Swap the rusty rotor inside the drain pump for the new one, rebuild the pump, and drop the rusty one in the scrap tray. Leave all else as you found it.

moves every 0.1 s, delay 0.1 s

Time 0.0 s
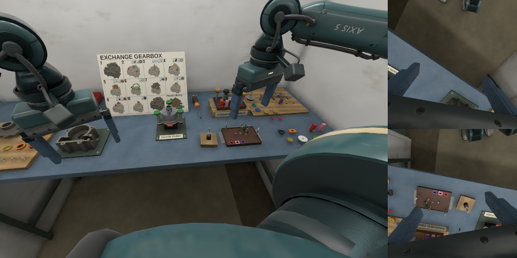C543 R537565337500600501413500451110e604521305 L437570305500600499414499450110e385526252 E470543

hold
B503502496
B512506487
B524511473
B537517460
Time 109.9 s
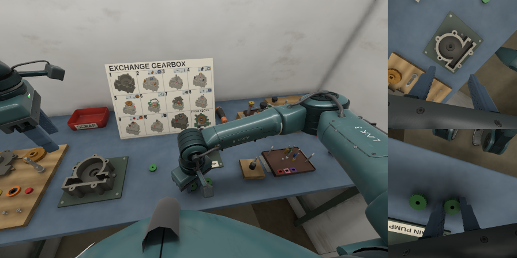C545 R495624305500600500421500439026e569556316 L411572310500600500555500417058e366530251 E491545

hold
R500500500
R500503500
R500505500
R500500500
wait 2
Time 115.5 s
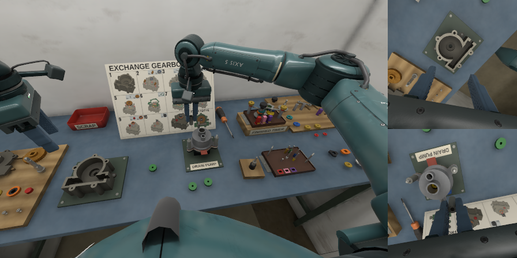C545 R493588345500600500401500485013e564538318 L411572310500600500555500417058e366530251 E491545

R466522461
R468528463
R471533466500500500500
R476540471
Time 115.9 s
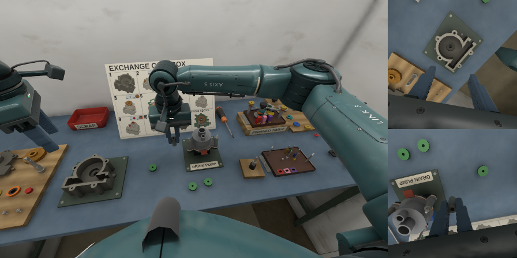C545 R479598329500600500401500485013e555541319 L411572310500600500555500417058e366530251 E491545

R481544478
R488541487
R494534494
R498523498
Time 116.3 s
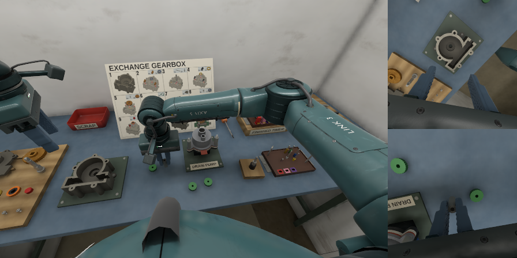C545 R472615321500600500401500485013e547550319 L411572310500600500555500417058e366530251 E491545

R500513499
R500505500
hold
hold
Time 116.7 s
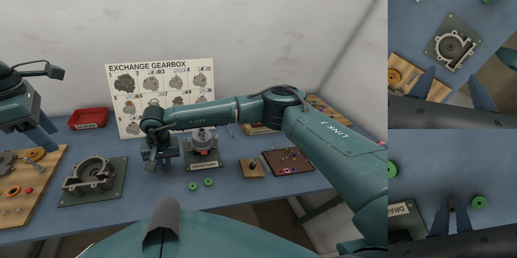C545 R471620321500600500401500485012e546553318 L411572310500600500555500417058e366530251 E491545

R500501500500500500514
hold
R500500500
hold
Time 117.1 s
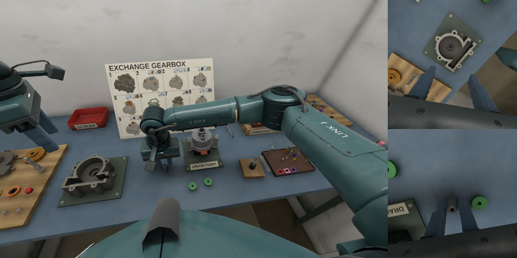C545 R472620321500600500401500485026e546554318 L411572310500600500555500417058e366530251 E491545

R500498501
R500495501
R500491500
R500488500
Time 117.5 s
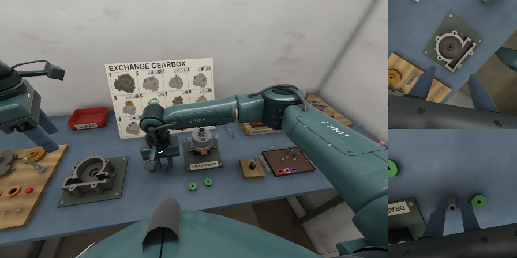C545 R472618321500600500401500485026e546553318 L411572310500600500555500417058e366530251 E491545

R501485500500502500500
R502479501500510500500
R504473503500520500500
R510469507500529499500
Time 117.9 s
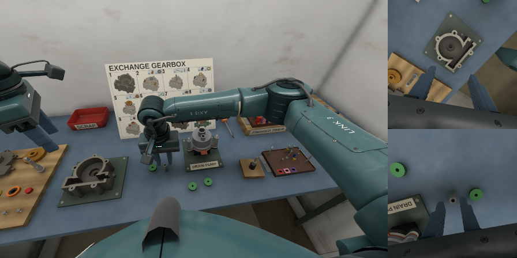C545 R472611321500600500400500494026e547550319 L411572310500600500555500417058e366530251 E491545

R517467511500535499500
R525470516500538500500
R531475520500539500500
R534482523499539500500
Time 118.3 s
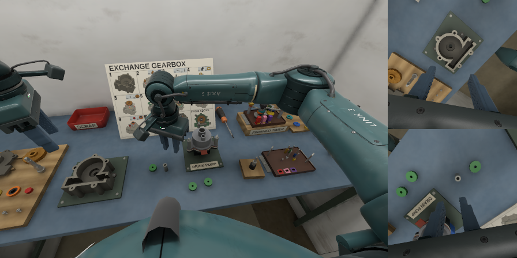C545 R480598327500600501410500543026e554544319 L411572310500600500555500417058e366530251 E491545

R534489522499538499500
R524504516500530499500
R513518508500520499500
R505524503500510500500
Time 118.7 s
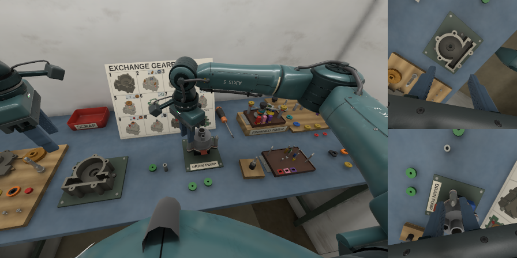C545 R492596334500600500440500580026e565542318 L411572310500600500555500417058e366530251 E491545

R501521501
R500513500
hold
hold
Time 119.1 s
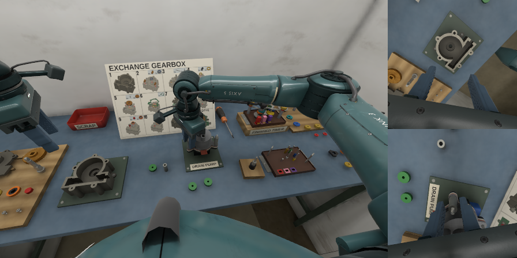C545 R493604335500600500445500583026e566546318 L411572310500600500555500417058e366530251 E491545

hold
R500500500500500500474
hold
hold
hold
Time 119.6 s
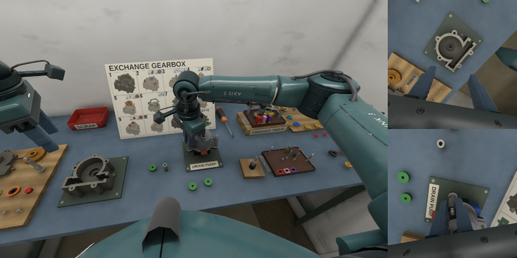C545 R493604335500600500445500583013e566546318 L411572310500600500555500417058e366530251 E491545

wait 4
R500492500
R500484500
R500477500
R500475500
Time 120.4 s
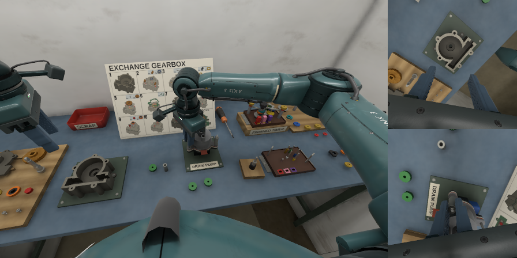C545 R493600335500600500445500583012e566544318 L411572310500600500555500417058e366530251 E491545

R500472500
R499473498
R493482488
R485496477
